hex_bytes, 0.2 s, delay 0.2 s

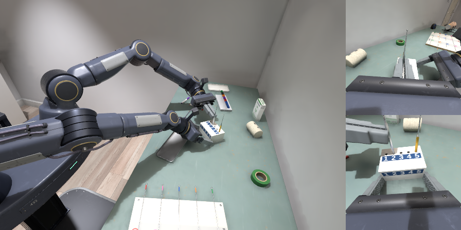R 167 538 588, 76 58 30, 37 0 -93, 100. L 206 459 636, 39 25 -88, -91 -1 -41, 4. Camera 1355, 3 59 81, 100 -5 0

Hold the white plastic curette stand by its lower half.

8008008008008008002C37CC801802800800800FFF
